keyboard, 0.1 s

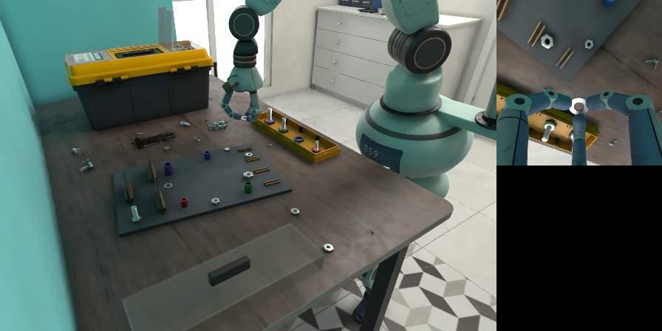R -13 375 846, -1 100 -1, -54 1 84, 21, tips 0 -19 132, 16 9 132, -16 9 132. Base. Camera 453, -1 53 85, 100 1 0

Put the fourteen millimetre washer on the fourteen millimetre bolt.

> d13 w20 x15
